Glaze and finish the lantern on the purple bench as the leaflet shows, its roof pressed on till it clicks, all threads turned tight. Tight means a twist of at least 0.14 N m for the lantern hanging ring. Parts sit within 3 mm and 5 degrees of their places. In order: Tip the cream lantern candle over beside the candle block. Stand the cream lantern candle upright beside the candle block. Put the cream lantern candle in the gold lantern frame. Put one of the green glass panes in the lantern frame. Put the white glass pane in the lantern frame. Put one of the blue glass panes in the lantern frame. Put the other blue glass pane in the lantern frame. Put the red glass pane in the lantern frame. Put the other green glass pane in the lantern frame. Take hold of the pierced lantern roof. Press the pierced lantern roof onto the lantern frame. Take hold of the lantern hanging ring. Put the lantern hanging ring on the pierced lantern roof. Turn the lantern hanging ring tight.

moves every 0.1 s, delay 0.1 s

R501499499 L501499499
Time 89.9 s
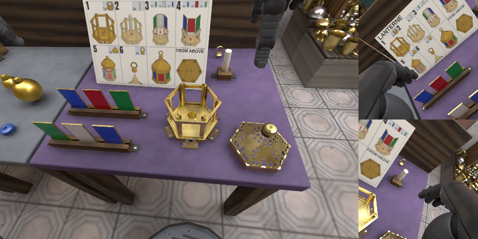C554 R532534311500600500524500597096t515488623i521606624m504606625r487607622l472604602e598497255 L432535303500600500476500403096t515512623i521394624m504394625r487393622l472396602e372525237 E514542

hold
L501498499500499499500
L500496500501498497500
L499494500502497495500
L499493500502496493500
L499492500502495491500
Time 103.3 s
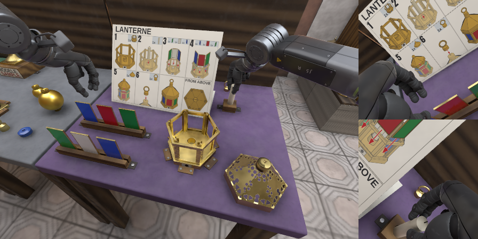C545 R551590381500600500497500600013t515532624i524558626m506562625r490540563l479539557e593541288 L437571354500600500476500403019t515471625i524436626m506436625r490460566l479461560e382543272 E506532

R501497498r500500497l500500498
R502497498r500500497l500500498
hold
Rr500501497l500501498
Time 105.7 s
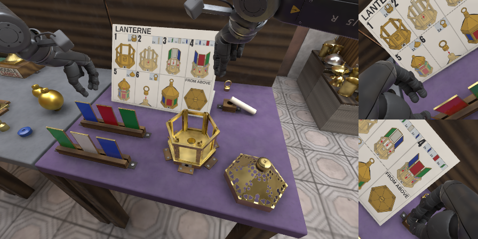C545 R531559356500600501498499600000t515543624i524551625m506550624r490541563l479539557e594520281 L437570354500600500476500403019t515471625i524436626m506436625r490460566l479461560e382543272 E506532

Rt498463503i498542502m498487465r500500501l500500501
Rt497454500i494545498m500495457r500500502
Rt500464497i493531495l500500502
Rt501477496i494517496r500500502
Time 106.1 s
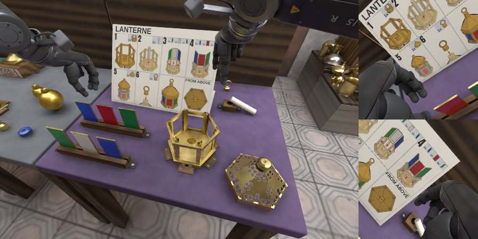C545 R531559356500600501498499600056t513499626i519599626m505540580r490540565l479539559e594520281 L437570354500600500476500403019t515471625i524436626m506436625r490460566l479461560e382543272 E506532

Ri496507498m501502497l500500501
Rm501502497
hold
R502500499t501505501i500498501m500501498
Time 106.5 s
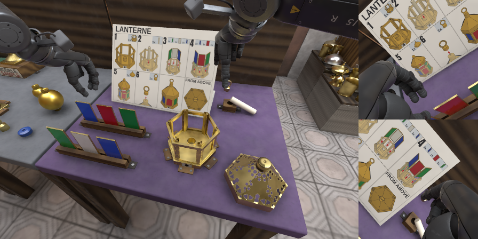C545 R531559356500600501498499600071t515489623i515606624m506543575r490540566l479539560e594520281 L437570354500600500476500403019t515471625i524436626m506436625r490460566l479461560e382543272 E506532

R510504501501502504500t501511501i500493501
R521510503502504508500t500515501i499489502
R533516505502507512500t500512500i500488501
R541520507503509515500t500512500i500487500
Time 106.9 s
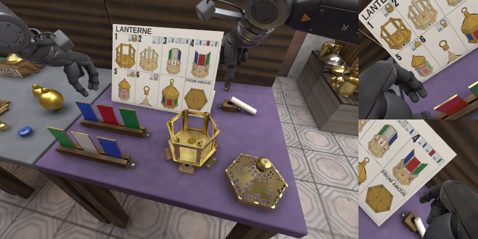C545 R536562357493600502501498600054t515501625i515596625m506543574r490540566l479539560e598522280 L437570354500600500476500403019t515471625i524436626m506436625r490460566l479461560e382543272 E506532

R545523508503510516500t500512500i500489500
R545524508503510516500t500507500i500489500
R544524507503510516500t500505500i500495500
R544524507503510517500i500496500
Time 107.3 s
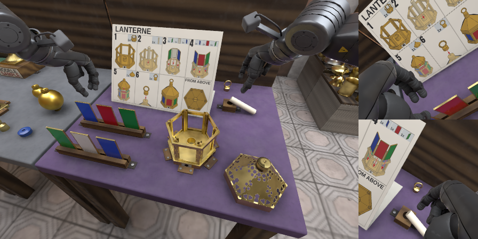C545 R552572361473596508516496599034t515513624i515582626m506543574r490540566l479539560e612533274 L437570354500600500476500403019t515471625i524436626m506436625r490460566l479461560e381543272 E506532

R544524507503509517500i500498500
R544525508504510516500t500508499i500491499m500500498r500500498l500500498e522524480
R544526508504510516500t500500499i500498500m500501500r499500500l500501500e519522480
R542527508503510516500t500499500i500501500m500500501r500500501l500500501
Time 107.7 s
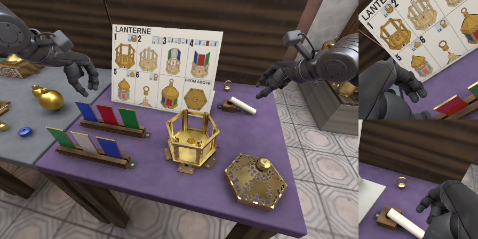C545 R569582365453587517530497595026t515518624i515575625m506543573r490540565l479539559e623544265 L437570354500600500476500403019t515471625i524436626m506436625r490460566l479461560e381543272 E506532

R531532508502508514500m500500501l500500501
R518536508502506510500
R505531506502503505500
R498522503501502502500
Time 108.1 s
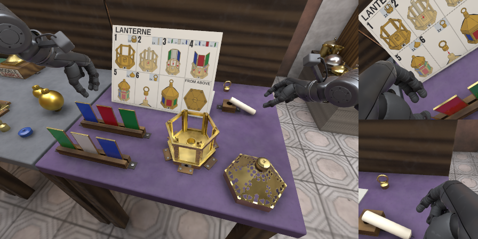C545 R579595369441577525539500592031t515515624i515578625m506544574r490540566l479539560e628553261 L437571354500600500476500403019t515471625i524436626m506436625r490460566l479461560e381543272 E506532

R495511501
R497503499500500500500
hold
hold
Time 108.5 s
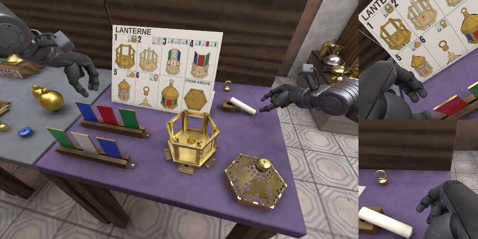C545 R578599370441576526540500592031t515515624i515578625m506544574r490540566l479539560e627555262 L437571354500600500476500403019t515471625i524436626m506436625r490460566l479461560e381543272 E506532

R500499499
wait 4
R494507503500499500500t500501500i500499500
R489514506t500506500i500495500m500500499r500500499
R486518507500499500500t500503500i500498500m499500500r499500500
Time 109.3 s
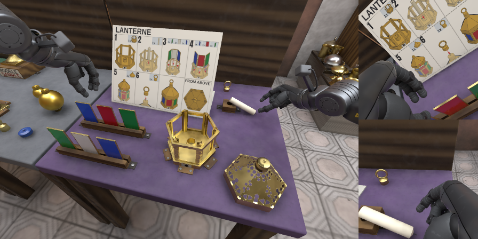C545 R577601371441576525539500592030t515516624i515578625m506544574r490540566l479539560e627556263 L437571354500600500476500403019t515471625i524436626m506436625r490460566l479461560e381543273 E506532

R488515505t500504500i500496500m499500500
R489513503t501511498i501489498m500500498r500500498l500500498
R491510503t500503500i500496500m501500500r501500500l501500500
R494506502t500497500i500502500
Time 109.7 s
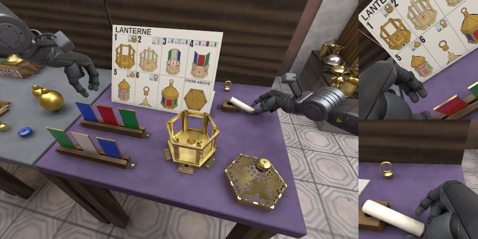C545 R572608373440576525539500592017t516525624i516569625m506543573r490540565l478539559e624559266 L437571354500600500476500403019t515471625i524436626m506436625r490460566l479461560e381543272 E506532

R498502500t499494501i499506501m500500502r500500501l500500501
hold
Rt500502500i500497500
Rt500506500i500495500
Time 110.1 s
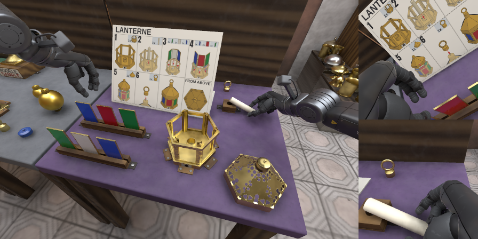C545 R571609373441576525539500592024t515520624i515574626m506543574r490540566l478539560e623560267 L437571354500600500476500403019t515471625i524436626m506436625r490460566l479461560e381543272 E506532

Ri500495500
Rt500505500i500495500
Rt500504500i500495500
Rt500504500i500495500
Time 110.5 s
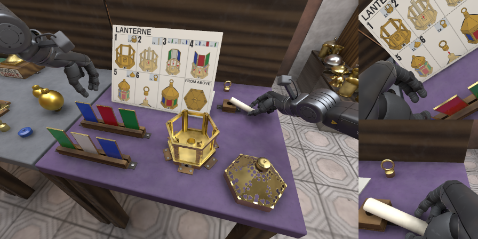C545 R571609373441576525539500592015t515526624i515568626m506543574r490540566l478539560e623560267 L437571354500600500476500403019t515471625i524436626m506436625r490460566l479461560e381543272 E506532

Rt500504500i500495500
Rt500504500i500494500
Rt500504500i500494500
Rt500503499i500495499
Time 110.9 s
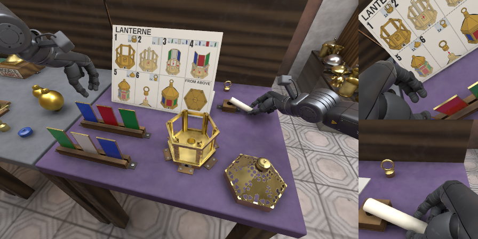C545 R571609373441576525539500592009t515530625i515563626m506543574r490540566l478539560e623560267 L437571354500600500476500403019t515471625i524436626m506436625r490460566l479461560e381543272 E506532

Rt501511497i502489496m500500497r500500498l501500498
Rt501517494i503483493r500500497
Rt501519493i503483493m500500497l501500497
Rt502520494i503482494m500500497r500500497
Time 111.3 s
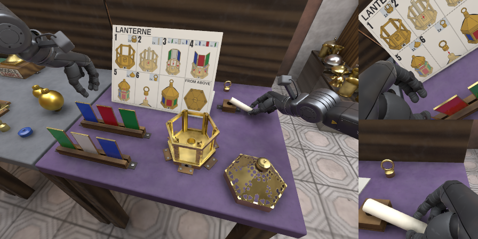C545 R571609373441576525539500592007t515530624i516561625m506544572r490540563l479539557e623560267 L437571354500600500476500403019t515471625i524436626m506436625r490460566l479461560e381543272 E506532

Rm500500497r500500497l501500497
Rm500500497r500500497
Rm500500497r500500497l500500498
Rm500500497r500500497l500500498
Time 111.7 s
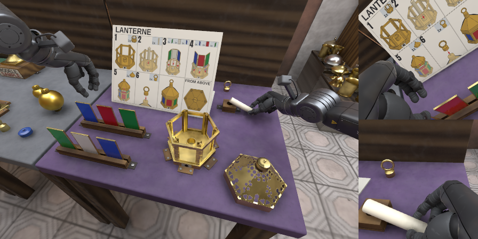C545 R571609373441576525539500592007t515531624i516562626m506544568r490540560l479539554e623560267 L437571354500600500476500403019t515471625i524436626m506436625r490460566l479461560e381543272 E506532

hold
Rm500500497r500501498l500501498
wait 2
R500494499m500501498r499501499l500501499
R500488499
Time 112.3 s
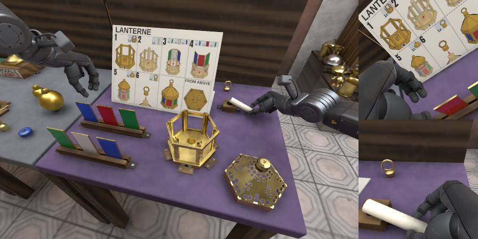C545 R571609373441576525539500592007t515531624i516562626m506544564r490541557l479540552e623560267 L437571354500600500476500403019t515471625i524436626m506436625r490460566l479461560e381543272 E506532

R500480499
R500477499500499499500r500502499l500501499e500487501
R500474500501498495500
R500473500501497491500
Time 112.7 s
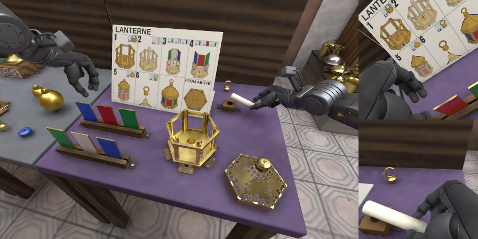C545 R571600373442578524538499593008t515531624i516562626m506545563r490543556l478542551e623555267 L437570354500600500476500403019t515471625i524436626m506436625r490460566l479461560e381543272 E506532

R500476501502495486500
R500482501502494483500
R500487501502494482500
R500488501502494482500
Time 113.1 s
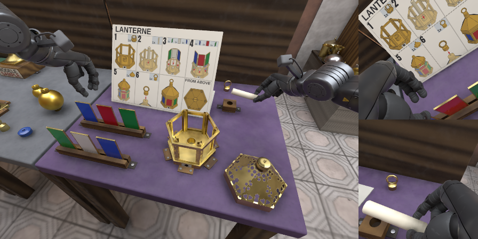C545 R572594374456587523531490595008t515531624i516562626m506545563r490543556l478542550e622550268 L437570354500600500476500403019t515471625i524436626m506436625r490460566l479461560e381543272 E506532

R500489501502494481500
R500489501502494481500
R500490501502494481500
R501490501503494482500
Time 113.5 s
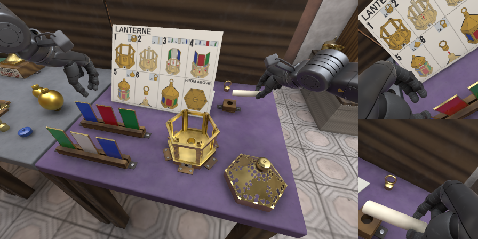C545 R573590375481595523517480597008t515531624i516562626m506545563r490543556l478542550e618544271 L437570354500600500476500403019t515471625i524436626m506436625r490460566l479461560e381543272 E506532

R500489501503493482500
R500490501502494482500
R500490501502494481500
R500491500502494481500
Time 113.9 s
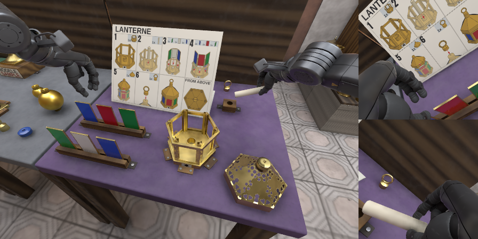C545 R573586376500597525505475597008t515531624i516562626m506545563r490543556l478542550e616541273 L437570354500600500476500403019t515471625i524436626m506436625r490460566l479461560e381543272 E506532

R501491500502494481500e491488505
R500491500502494482500e490486505
R500491501503493482500e491489505
R500492501503493482500
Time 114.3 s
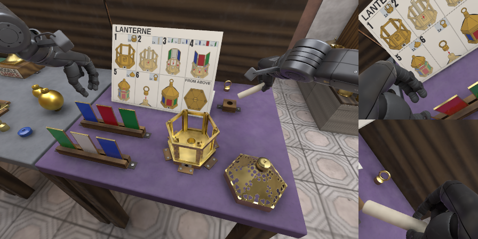C545 R574583376523593529490473596008t515531624i516562626m506545563r490543556l478542550e613536275 L437570354500600500476500403019t515471625i524436626m506436625r490460566l479461560e381543272 E506532

R501493501502494481500
R501493501502494481500
R500495500502494481500
R500497500502494482500t503519493
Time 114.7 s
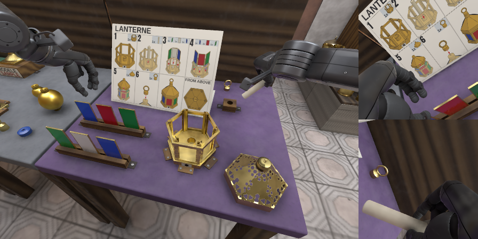C545 R575580377546582535472475593008t515531624i516562626m506545563r490543556l478542550e609532276 L437570354500600500476500403019t515471625i524436626m506436625r490460566l479461560e381543272 E506532

R501498501502494482500
R501498502503493482500
R501499501503493481500
R501500501502494481500
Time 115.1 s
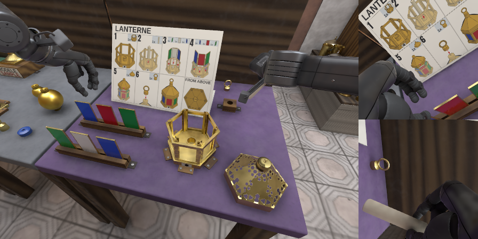C545 R576579378561567543458481589007t516531624i516562626m506545563r490543556l478542550e607531278 L437570354500600500476500403019t515471625i524436626m506436625r490460566l479461560e382543272 E506532

R501502502502494482500
R501503502502494482500
R501505502502494482500
R501506502502494482500
